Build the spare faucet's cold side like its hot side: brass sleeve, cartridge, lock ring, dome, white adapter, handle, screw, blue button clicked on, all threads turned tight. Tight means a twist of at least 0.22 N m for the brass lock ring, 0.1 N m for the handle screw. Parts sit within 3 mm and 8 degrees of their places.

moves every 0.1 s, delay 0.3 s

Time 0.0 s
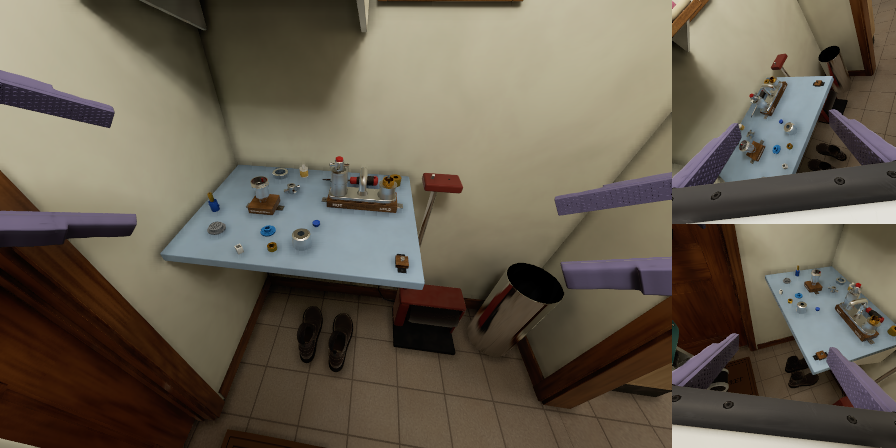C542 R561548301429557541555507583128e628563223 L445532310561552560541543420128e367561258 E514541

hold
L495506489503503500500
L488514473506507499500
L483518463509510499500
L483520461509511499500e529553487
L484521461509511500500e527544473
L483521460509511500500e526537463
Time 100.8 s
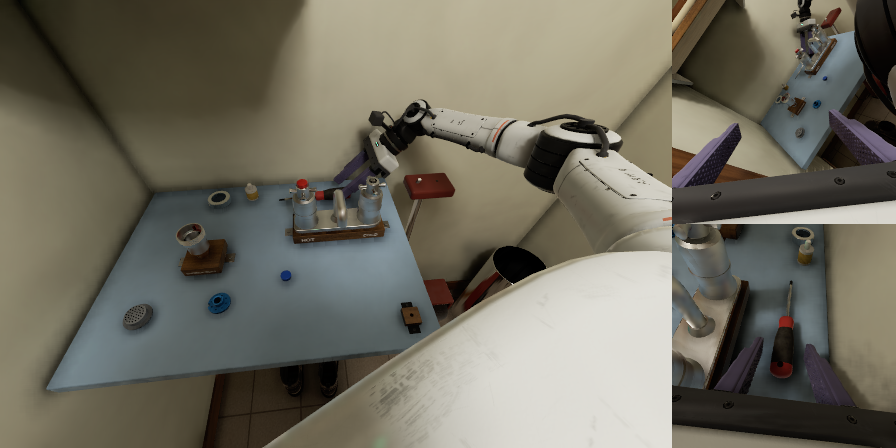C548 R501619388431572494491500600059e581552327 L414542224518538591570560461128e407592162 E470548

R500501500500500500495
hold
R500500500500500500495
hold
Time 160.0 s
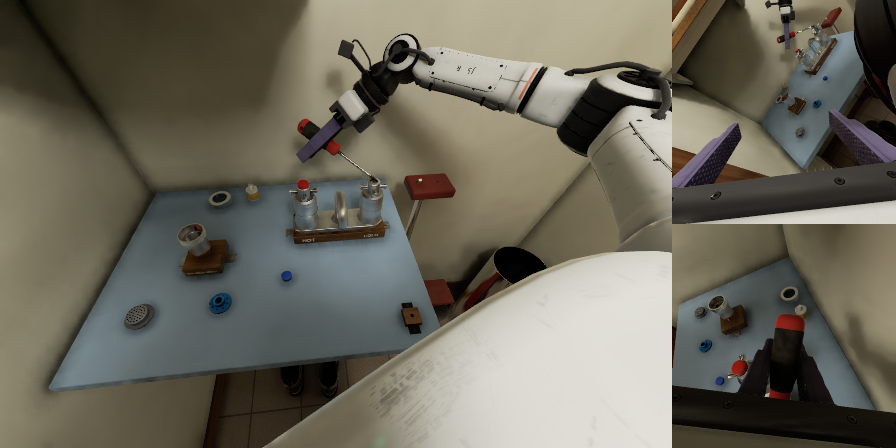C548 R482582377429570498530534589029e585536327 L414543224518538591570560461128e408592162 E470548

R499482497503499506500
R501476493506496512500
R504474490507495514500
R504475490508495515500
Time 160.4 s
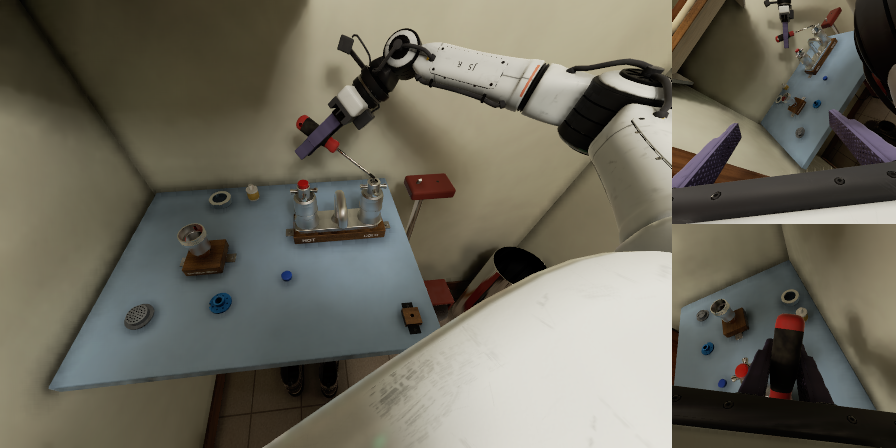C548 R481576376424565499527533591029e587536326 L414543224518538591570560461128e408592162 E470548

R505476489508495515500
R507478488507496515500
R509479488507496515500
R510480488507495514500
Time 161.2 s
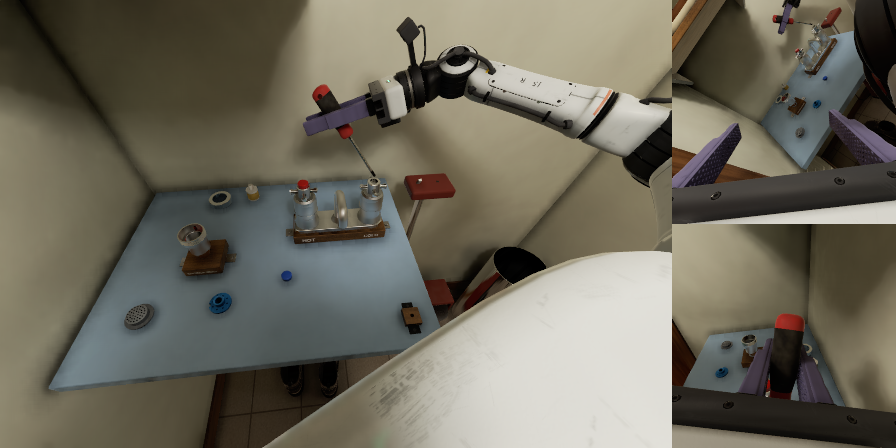C548 R487558366404529499504517598029e605542314 L414543224518538591570560461128e408592162 E470548

R515488486508495515500
R515490487508495513500
R510494493505497508500
hold
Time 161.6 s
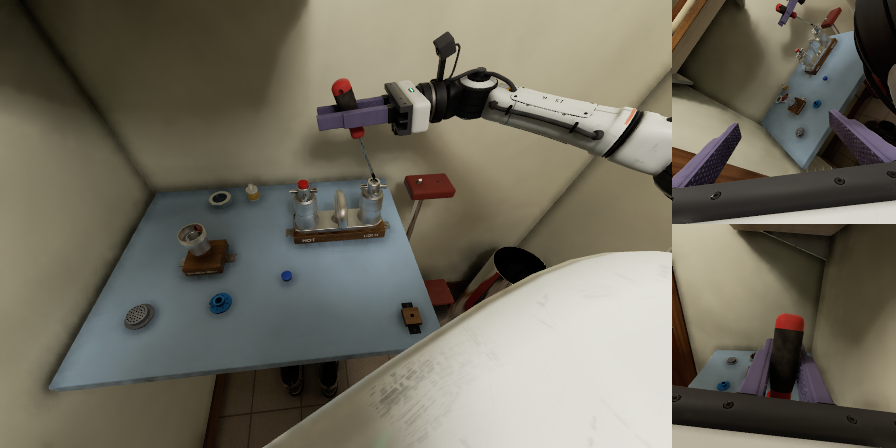C548 R494551359400505493494503600029e611543308 L414543224518538591570560461128e408592162 E470548

hold
hold
hold
hold
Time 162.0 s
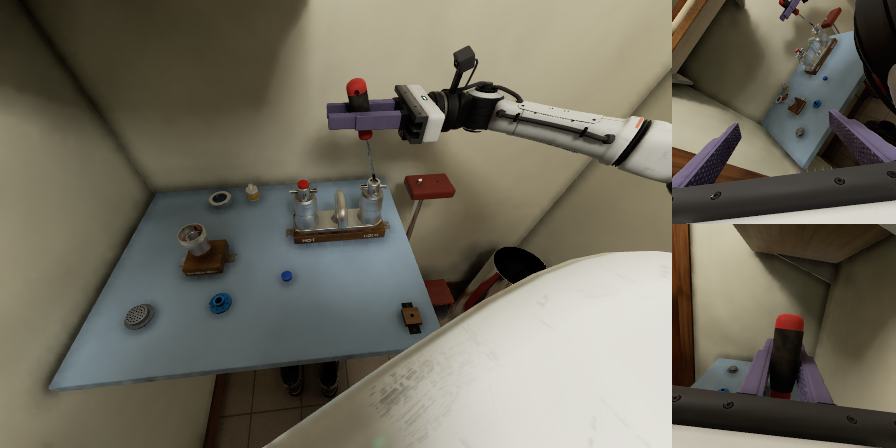C548 R496550358400500492492500600029e612543307 L414543224518538591570560461128e408592162 E470548

hold
R499500500
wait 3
R501503501
R501506502
R501507501
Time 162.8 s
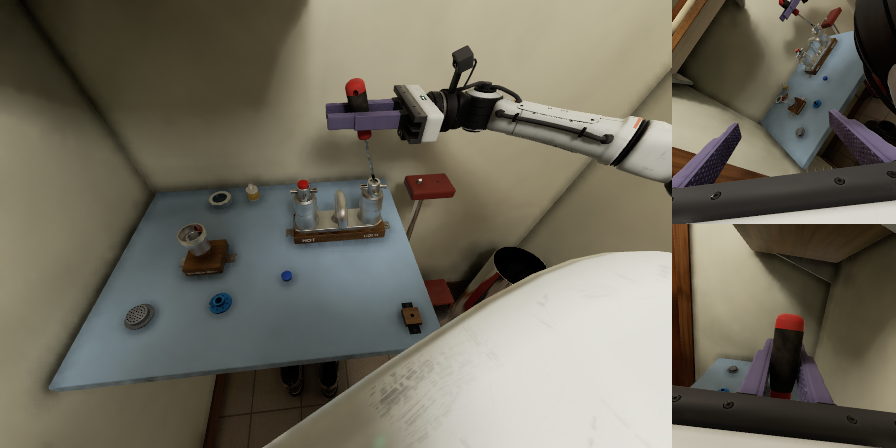C548 R496550358400500492492500600029e612543307 L414543224518538591570560461128e408592162 E470548

R501506500
R505502500500500500500
R510500501
R516500502
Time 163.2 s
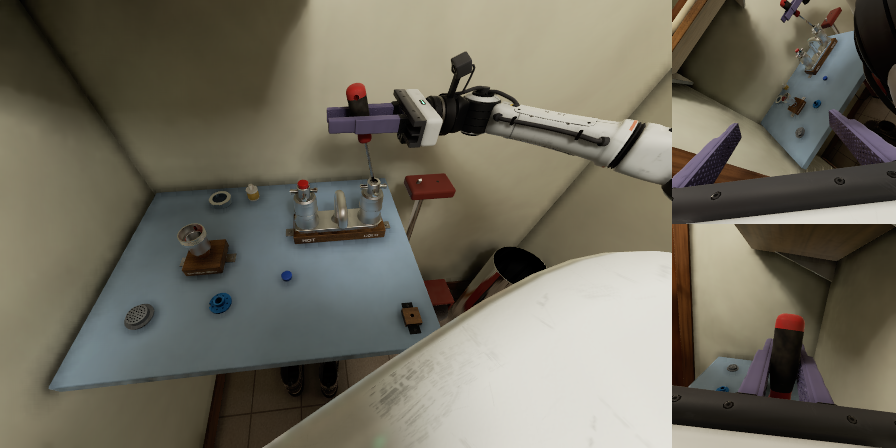C548 R496553358400500492492500600029e612544307 L414543224518538591570560461128e408592162 E470548

R520500503
R523501503
R523502503
R523504503
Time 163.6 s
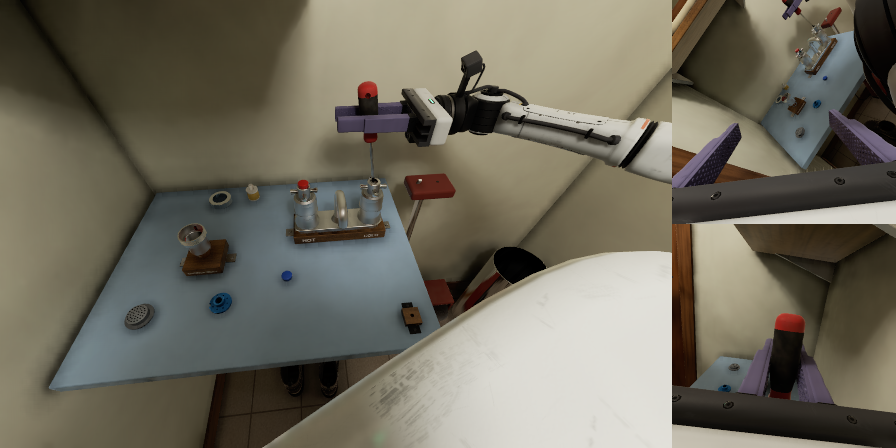C548 R502552359400500492492501600029e614542305 L414543224518538591570560461128e408592162 E470548

R523505503
R523507504
R523509504
R523511503
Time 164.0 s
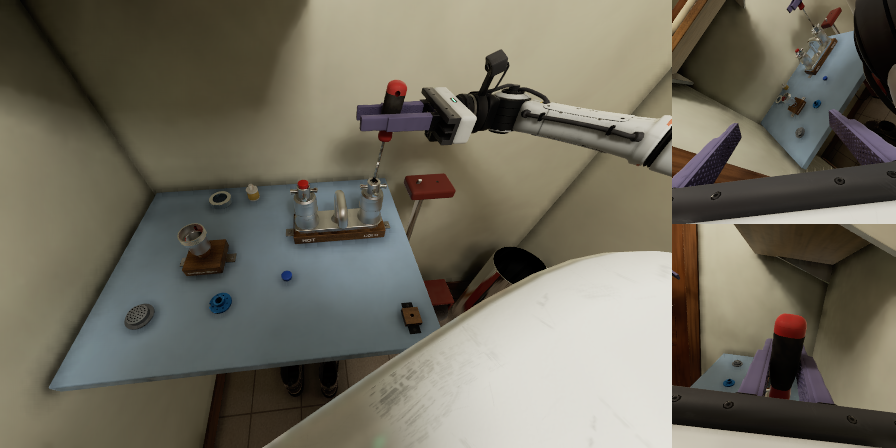C548 R513552360400500491491500600030e616540302 L414543224518538591570560461128e408592162 E470548

R524513504
R527517505
R528519505
R526519503
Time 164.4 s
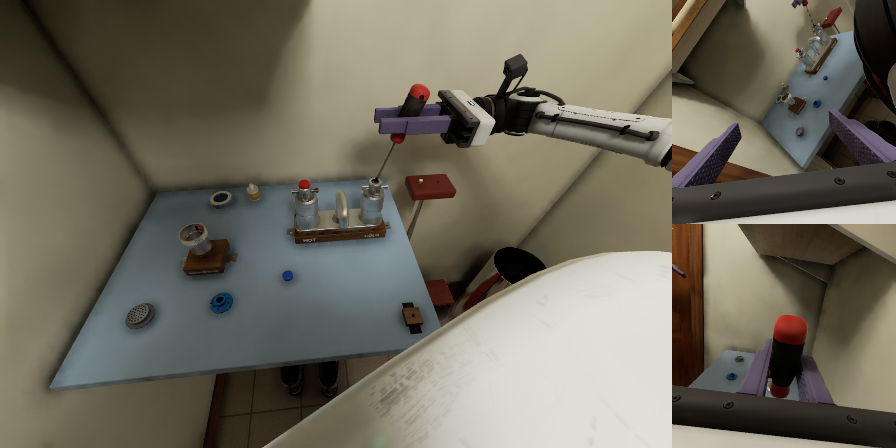C548 R521554360400500491491500600030e619538300 L414543224518538591570560461128e409592162 E470548

R518517502
R505510500
R498506499500500499505
L499500500
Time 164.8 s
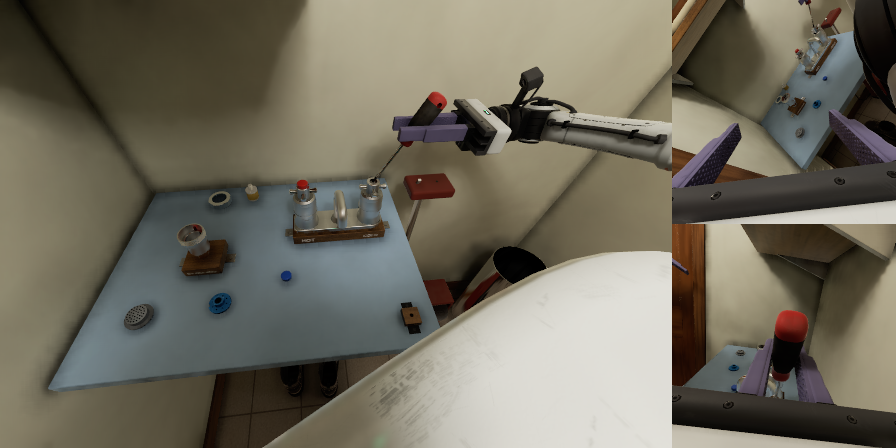C548 R529559362400499492492500600029e618538299 L414543224518538591570560461128e407592162 E470548

hold
L500500501
hold
hold
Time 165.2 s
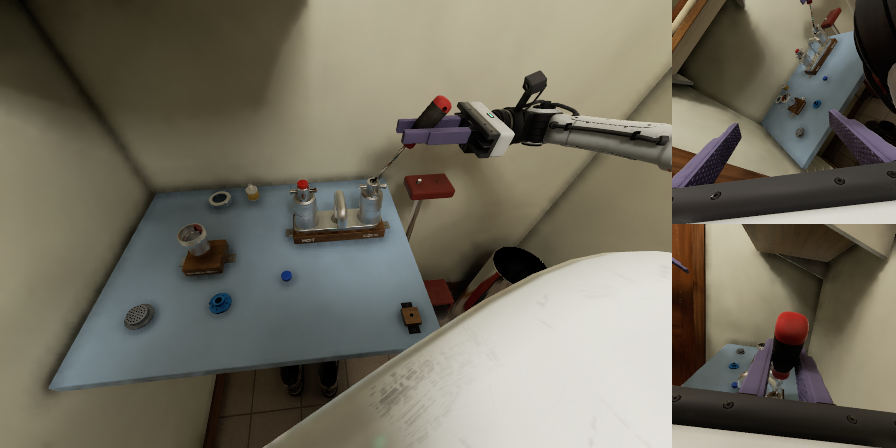C548 R530559362400500492492500600028e619537298 L414543224518538591570560461128e408592162 E470548

hold
R498499500
R500493500
R501483500
R503478497
R501482485
R497488471
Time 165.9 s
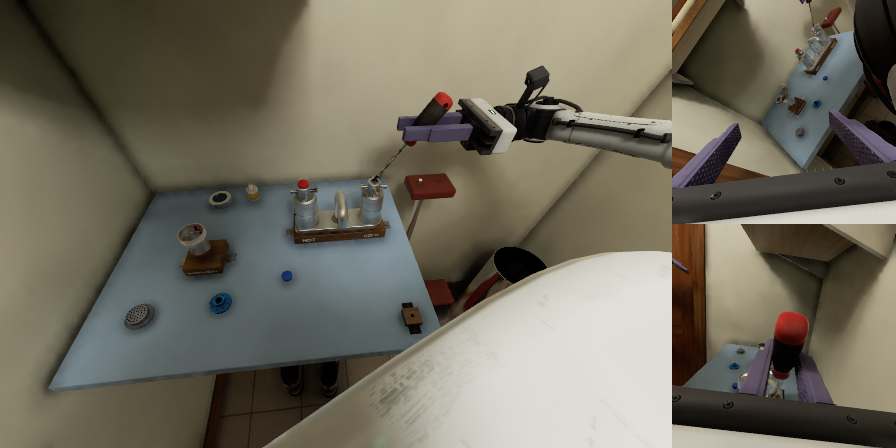C548 R530554361400500492492500600028e619536297 L414543224518538591570560461128e408592162 E470548

R491494460e513480473
R486500453e511484473
R481507454
R477515457
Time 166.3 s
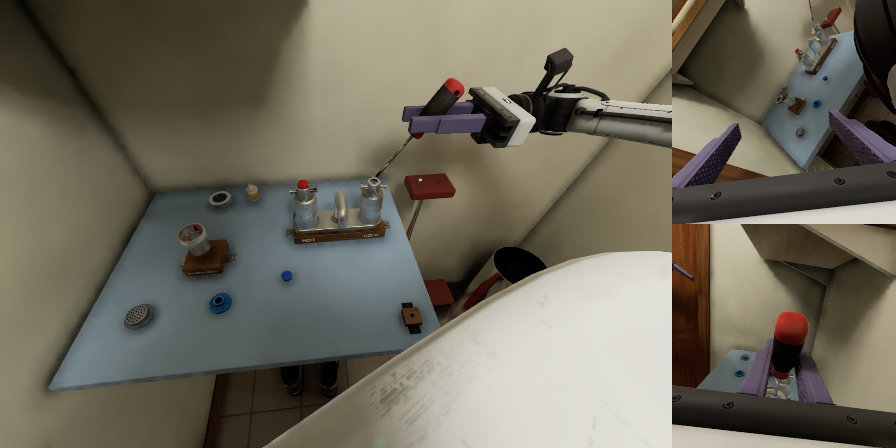C548 R528550350400500493493500600028e624528289 L414543224518538591570560461128e408592162 E470548

R473523462
R472530467
R472536473499499500500
R473540479
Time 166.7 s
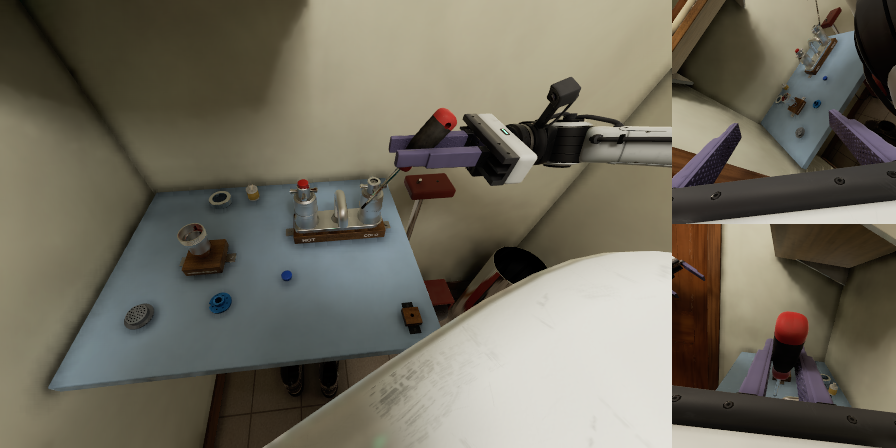C548 R516558329400500492492500600028e626524281 L414542224518538591570560461128e407592162 E470548

R476542486
R479544490
R484542494
R488538497
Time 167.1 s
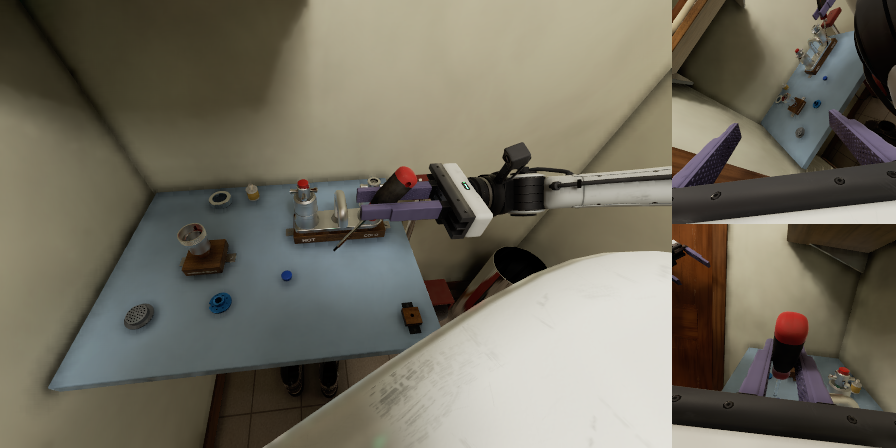C548 R505576321400499492492501600028e623532290 L414542224518538591570560461128e407592162 E470548

R493531499
R497524500
R503519500
R508515501
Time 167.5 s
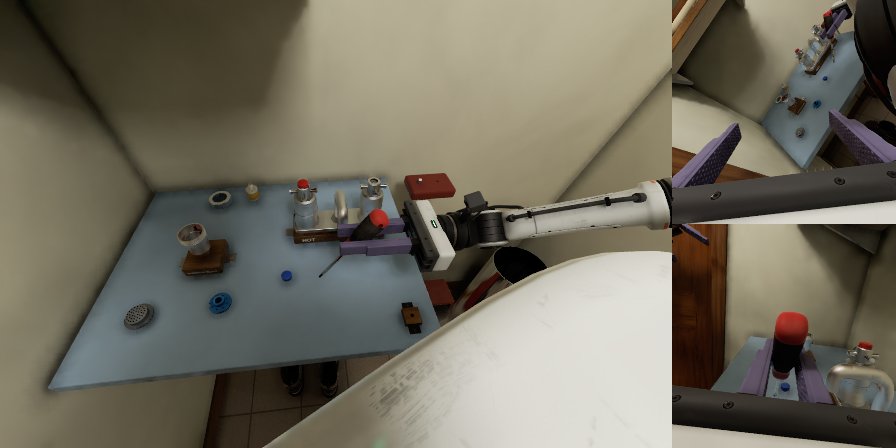C548 R500590320400499492492501600028e618542299 L414542224518538591570560461128e407592162 E470548

R514513502
R518514502
R518515502
R518516501
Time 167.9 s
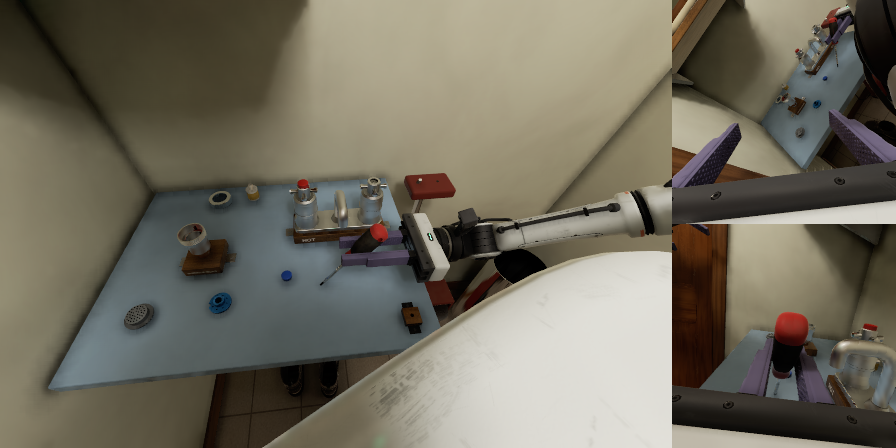C548 R503597320400500492492501600029e617544300 L414542224518538591570560461128e407592162 E470548

R516517501
R514518501
R512520501
R511521501
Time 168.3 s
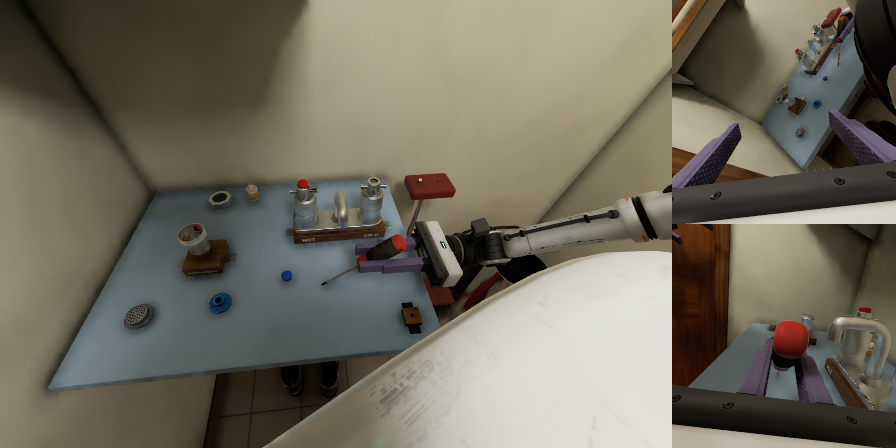C548 R511604321400500492492501600029e617545300 L414542224518538591570560461128e407592162 E470548

R509522501
R507522501
R505520501
R504517501
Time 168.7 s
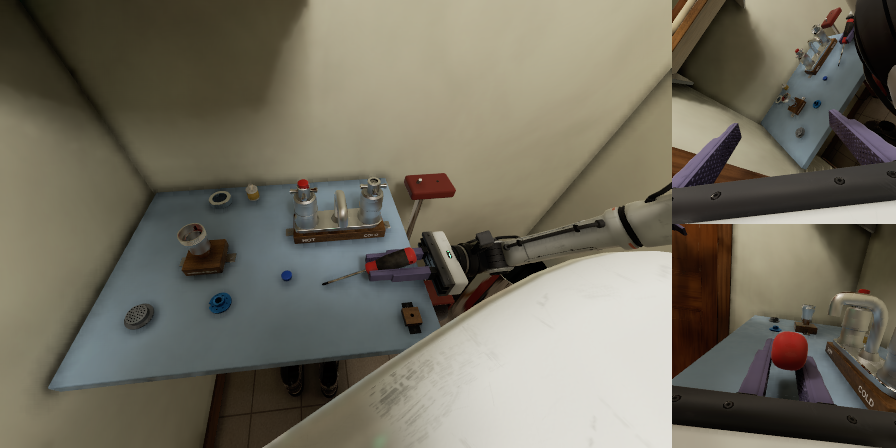C548 R517615321400500491491501600029e615550301 L414542224518538591570560461128e407592162 E470548

R502510500
hold
hold
hold
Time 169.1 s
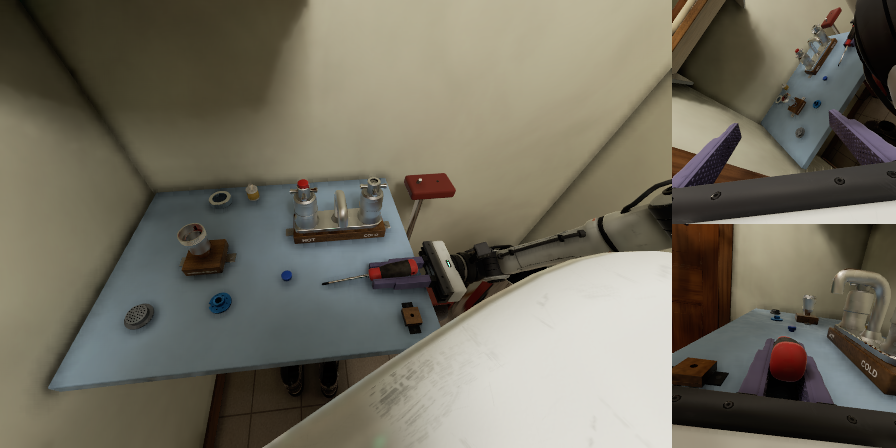C548 R518621321400500491491501600029e612555303 L414542224518538591570560461128e407592162 E470548

R500500500500500500510
R500501500500500500505
hold
hold
hold
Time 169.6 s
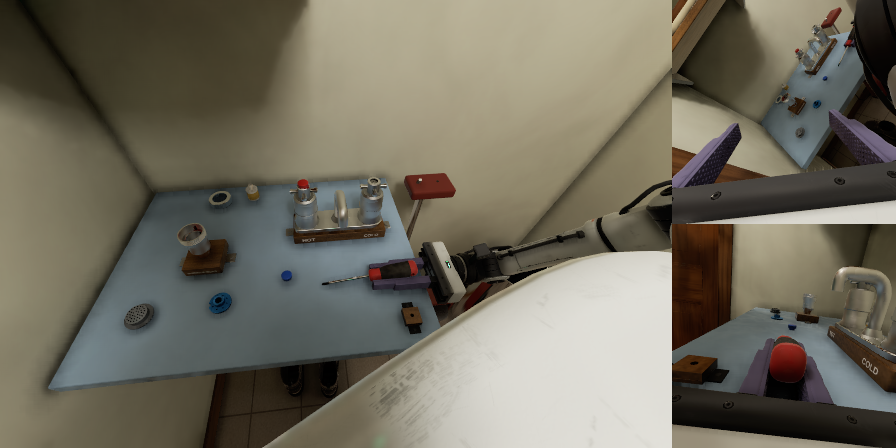C548 R518621321400500492492501600028e612555303 L414542224518538591570560461128e407592162 E470548

hold
hold
R500500500500500500516
hold
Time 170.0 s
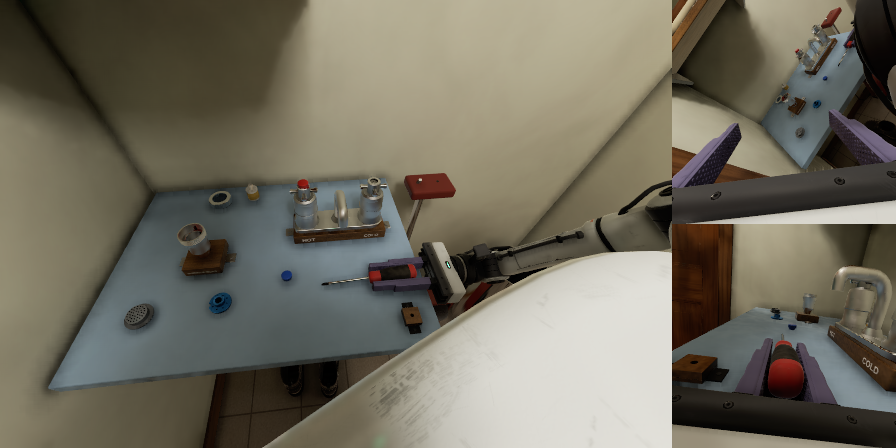C548 R518621321400500492492501600033e612555303 L414542224518538591570560461128e407592162 E470548

hold
hold
hold
hold
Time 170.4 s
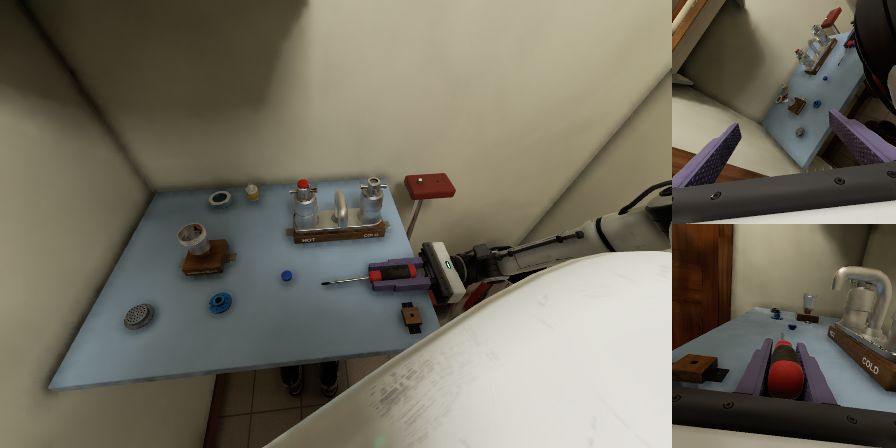C548 R518621321400500492492501600049e612555303 L414542224518538591570560461128e407592162 E470548

R503497500501500494500
R507495501502500487500
R509495501502500484500
R510496500501499482500
R510498500501499481500
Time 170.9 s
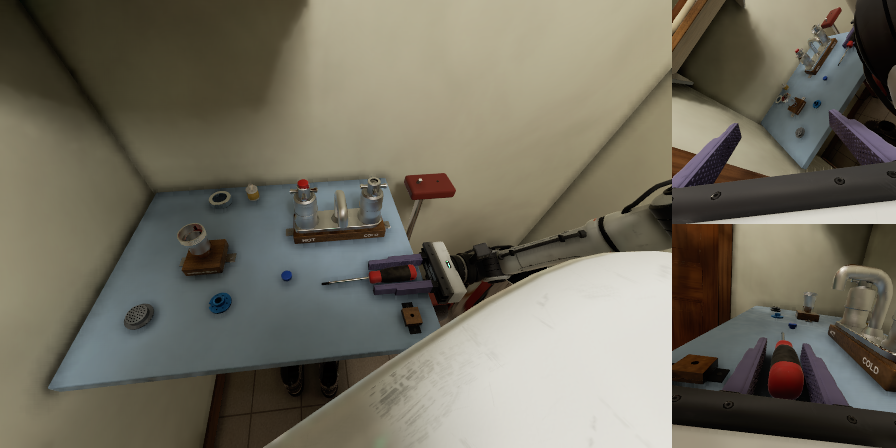C548 R519620321401507492492500600049e616549301 L414542224518538591570560461128e407592162 E470548

R510499500502499481500
R510501500502499482500
R511503500502500482500
R510504500502500482500
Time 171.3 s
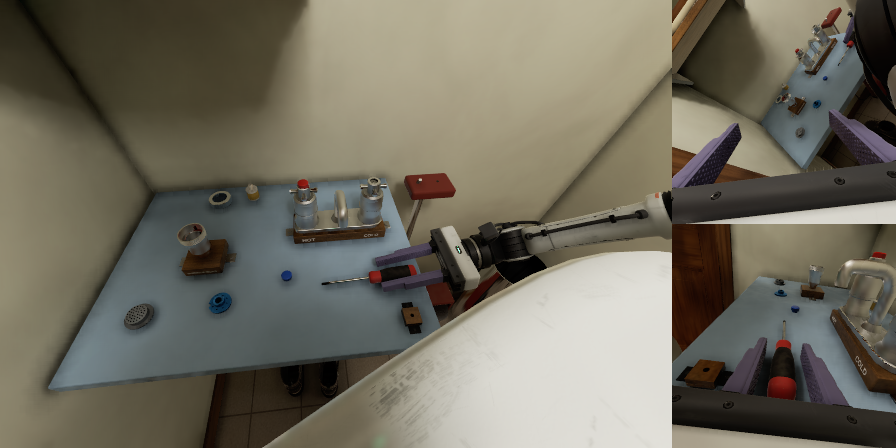C548 R524619321408538491491501600049e621536294 L414542224518538591570560461128e407592162 E470548

R510504500501499483495
R508505500501499486500
R507505500501500489500e501496497
R504503500500500493500
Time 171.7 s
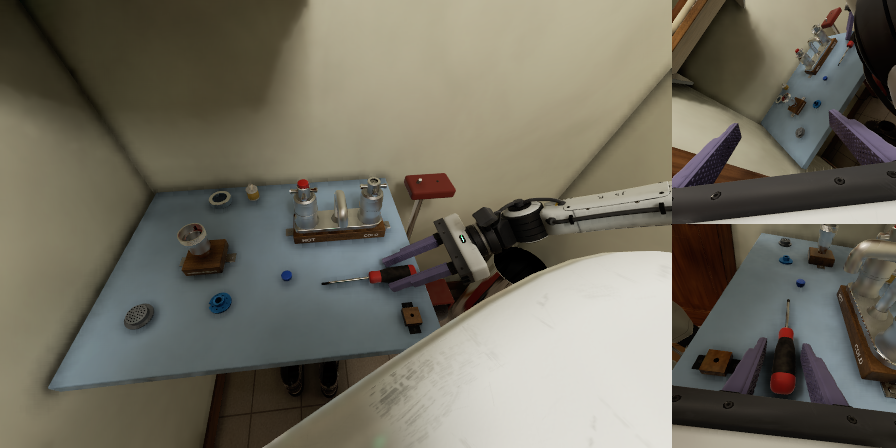C548 R529620321421561492490500600049e623528290 L414543224518538591570560461128e407592162 E470548

R501501501500500498495
R500501499500500500500
R500501500500500500495
hold
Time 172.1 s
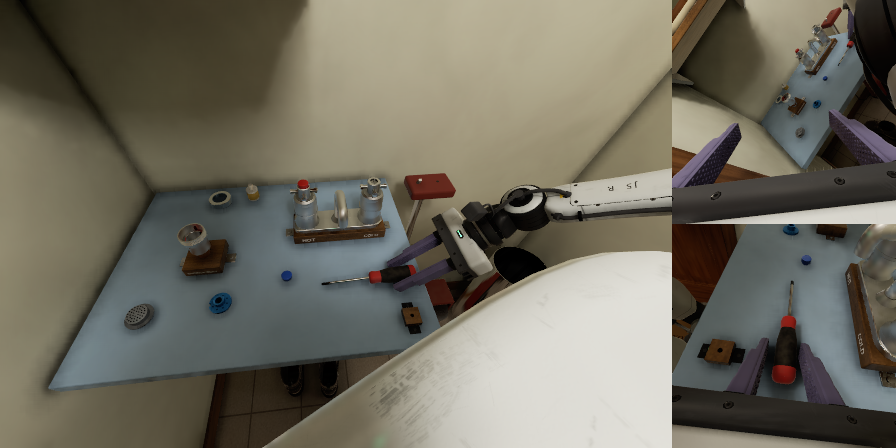C548 R530621322428569493490501600039e623527289 L414543224518538591570560461128e408592162 E470548

R500500500500500500495
hold
R500500499500500500495
hold
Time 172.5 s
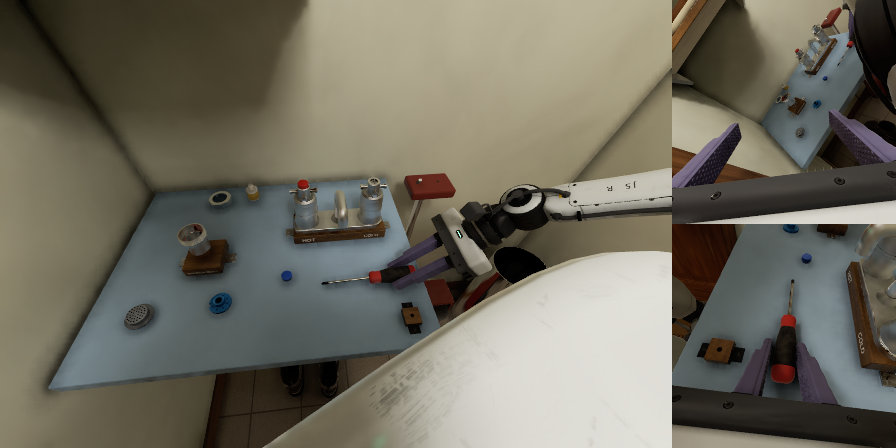C548 R530622322428569493490500600030e623527289 L414543224518538591570560461128e408592162 E470548

hold
R500500500500500500505
R500493500
R500481500
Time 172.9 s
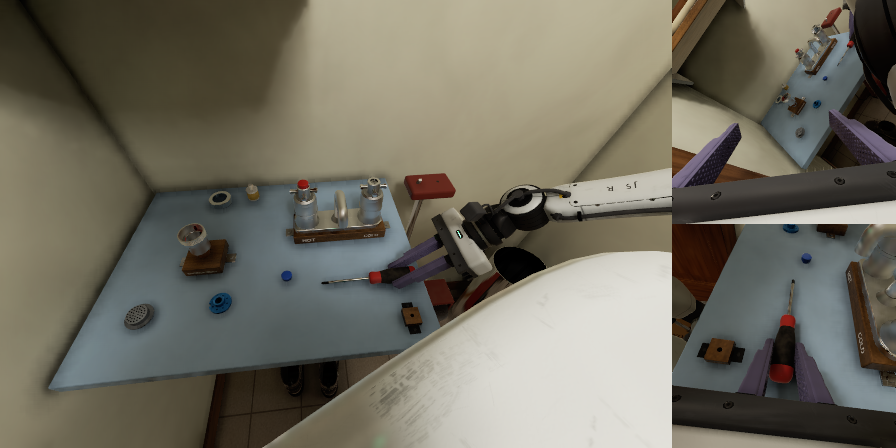C548 R530622322428569493491500600029e623527289 L414543224518538591570560461128e408592162 E470548

R499468501
R497457503
R496451506
R494449508
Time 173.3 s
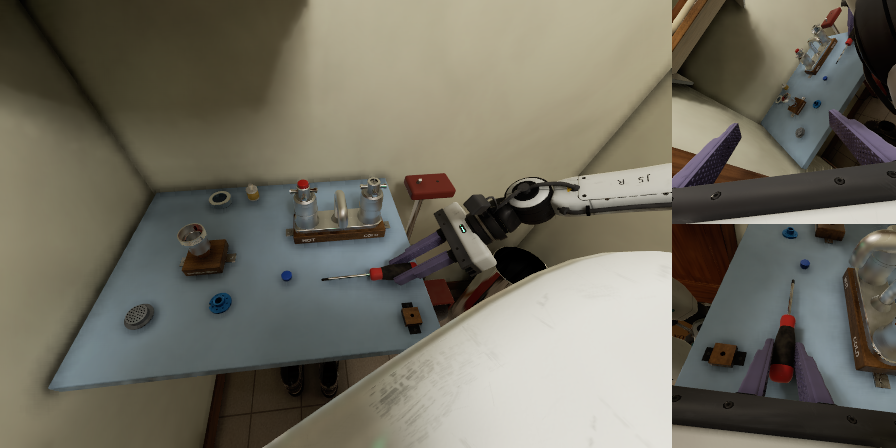C548 R530614322429570493491500600029e624523286 L414543224518538591570560461128e408592162 E470548

R491450512
R488452518
R486455524
R483459529
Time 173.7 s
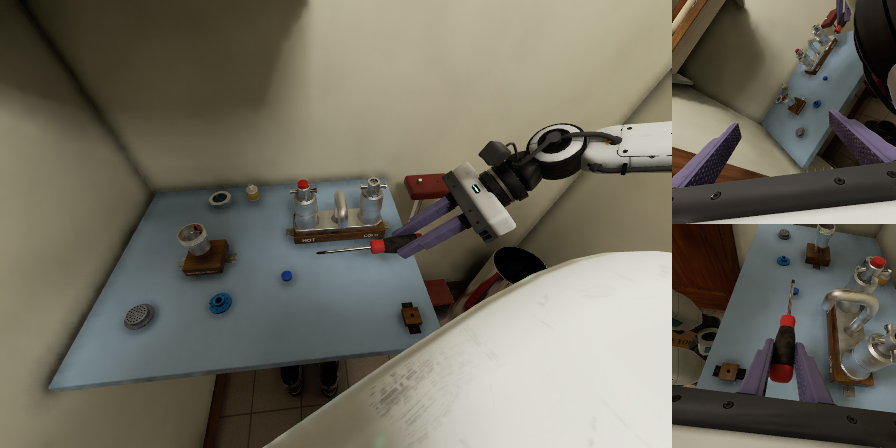C548 R528591325429570493491500600029e625516280 L414543224518538591570560461128e408592162 E470548

R481464534
R480469538
R479475542
R478481546e460559550
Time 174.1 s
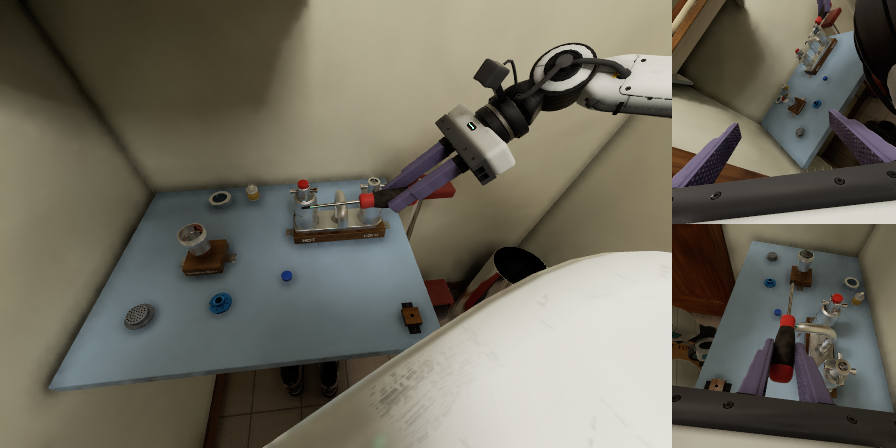C548 R520571340429570493490501600029e622525290 L414543224518538591570560461128e408592162 E470548

R477489548e454539545
R476497548e453523538
R477507546e456516530
R479517545
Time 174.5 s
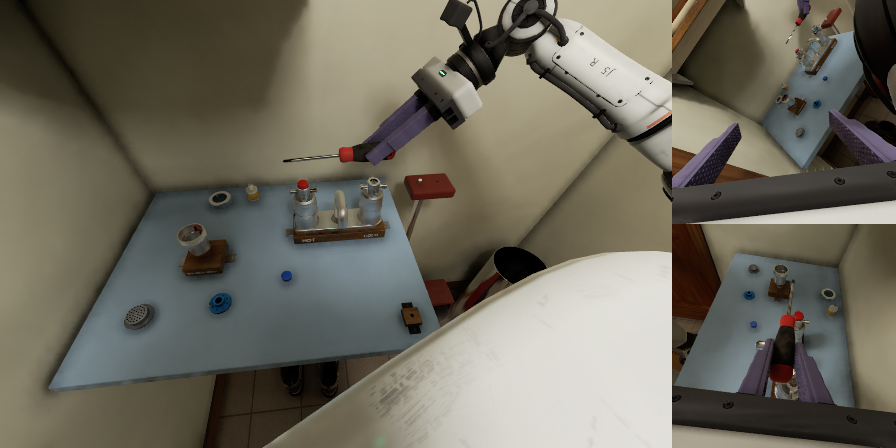C548 R511564360428569492490501600029e606548312 L414543224518538591570560461128e408592162 E470548

R483528541
R486538534502501500500
R490545526 L500500500
R494550518
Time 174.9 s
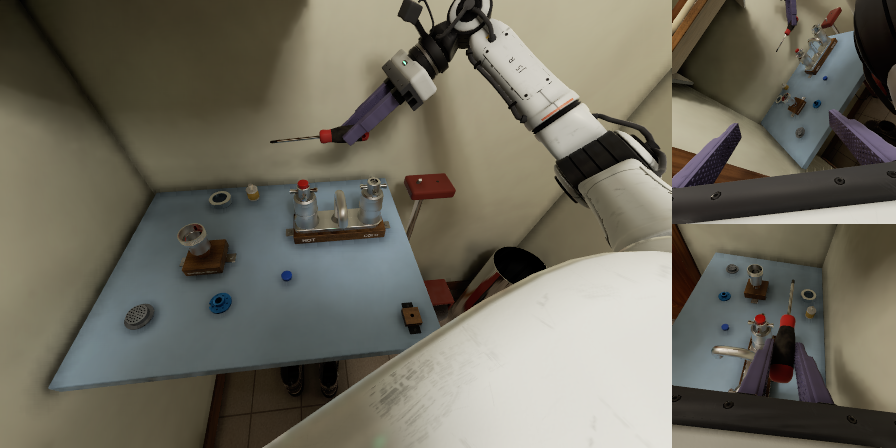C548 R502574379428569492490502600029e587554323 L414543224518538591570560461128e408592162 E470548

R497552512
R499551507
R499547504
R500542502
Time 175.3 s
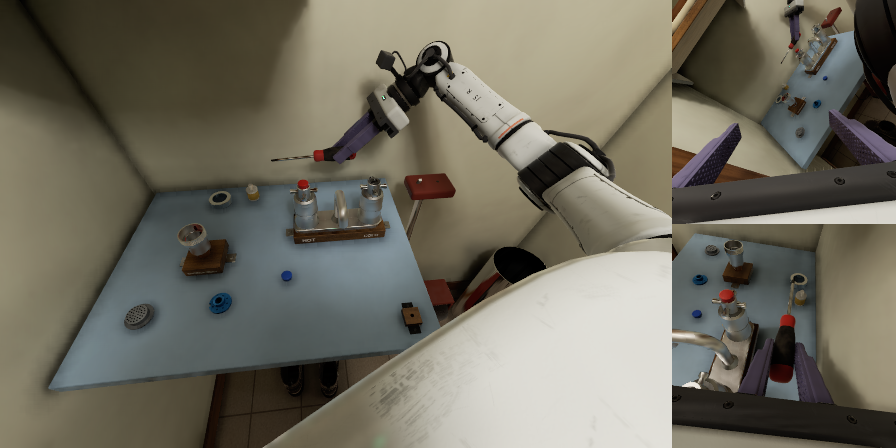C548 R500593386428569493491501600029e581560324 L414543224518538591570560461128e408592162 E470548

R500536501
R500530500
R500523500
R500516500
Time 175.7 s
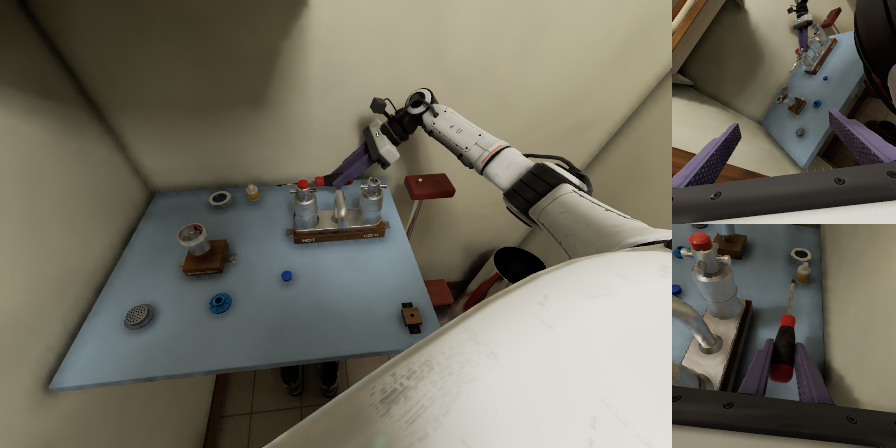C548 R499612387428569493491500600029e578567323 L414543224518538591570560461128e408592162 E470548

R500511500
R500508500
R500505500
R500502500
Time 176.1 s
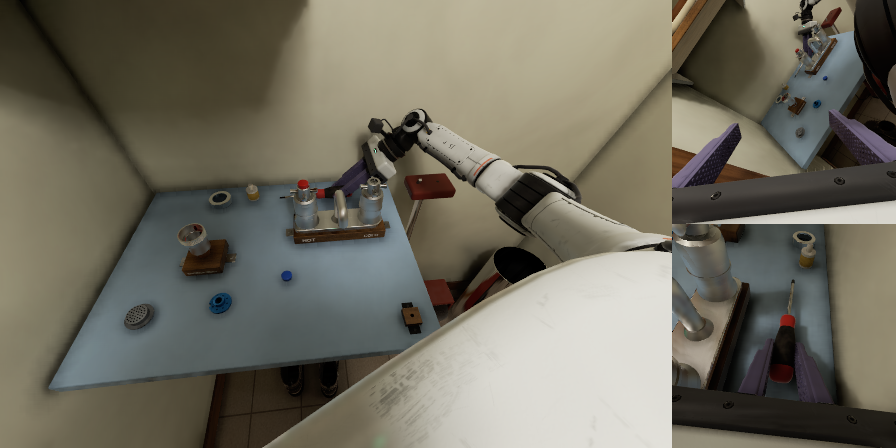C548 R499621387428570494491500600029e577569322 L414543224518538591570560461128e408592162 E470548

hold
hold
R500500500500500500518
hold
R500501500
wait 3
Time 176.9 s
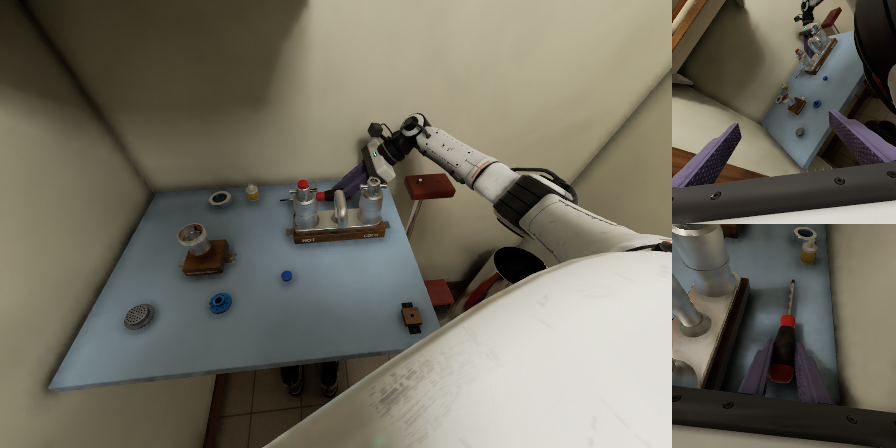C548 R499622387428569494491500600029e576570322 L414543224518538591570560461128e408592162 E470548

hold
hold
R500488500
R500475500
R500464500500501500500
